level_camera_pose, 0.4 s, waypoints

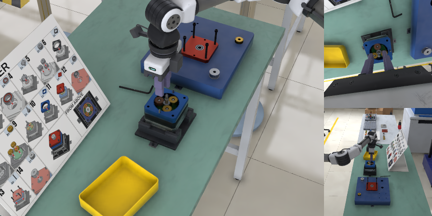R 7 884 893, 0 100 -1, 45 1 89, 25. Camera 1024, 0 73 68, 100 -1 0
R502721473500600499545501589025

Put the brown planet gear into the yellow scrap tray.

R502733474499600499545501589025
